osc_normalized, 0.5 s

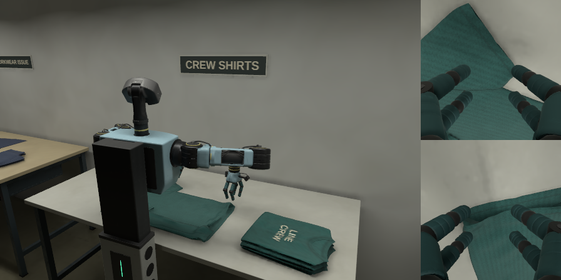R 382 -309 108, -9 -1 -100, -97 24 9, 45, tips 18 -31 131, 19 31 131, -19 31 131, -19 -31 131. L 537 141 91, 0 0 -100, 33 -95 0, 46, tips 18 31 131, 19 -31 131, -19 -31 131, -19 31 131. Base. Camera -982 -782 865, 87 39 -30, 40 -92 -2

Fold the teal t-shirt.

[0.077, 0.122, -0.078, 0.008, -0.048, 0.098, 0.19, 0.006, -0.006, 0.000, 0.000, 0.006, -0.003, 0.000, 0.000, 0.000, 0.000, 0.000, 0.000, 0.054, 0.137, -0.034, 0.001, -0.001, 0.438, 0.18, 0.000, 0.000, 0.000, 0.000, 0.000, 0.000, 0.000, 0.000, 0.000, 0.000, 0.000, 0.000, 0.000, 0.000, 0.000]
